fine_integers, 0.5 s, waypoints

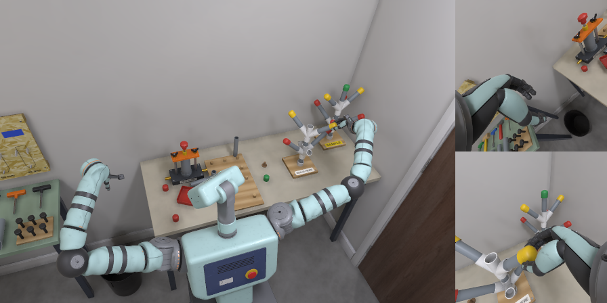R 482 -669 343, 50 54 -68, 67 -74 -9, 22, tips 7 23 104, 20 57 105, 5 57 105. L 417 381 362, 0 0 -100, -100 0 0, 40, tips 12 -13 105, 20 -66 106, 5 -65 105. Base. Camera -509 231 1417, 65 -24 -72, -31 -95 3
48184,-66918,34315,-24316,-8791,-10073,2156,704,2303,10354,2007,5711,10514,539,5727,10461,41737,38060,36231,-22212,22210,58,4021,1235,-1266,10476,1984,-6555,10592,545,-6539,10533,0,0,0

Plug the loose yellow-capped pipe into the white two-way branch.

48081,-67127,34805,-24261,-8848,-9997,3069,723,1737,10356,1983,6270,10523,657,6316,10490,41970,38109,36174,-22225,22219,58,4059,1244,-1252,10477,1980,-6619,10591,549,-6545,10528,2,7,5
